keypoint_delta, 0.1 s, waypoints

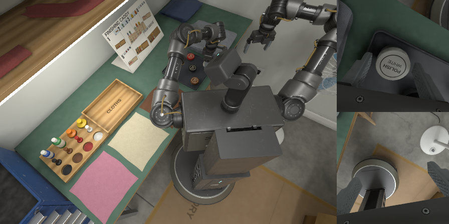R 470 766 784, 0 100 0, 99 0 15, 110. L 225 925 834, 0 100 0, -35 0 -94, 68. Base. Camera 958, -4 89 45, 100 4 0

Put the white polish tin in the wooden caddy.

R501500500499500501499500501 L500499499501501501501499501 B500500499
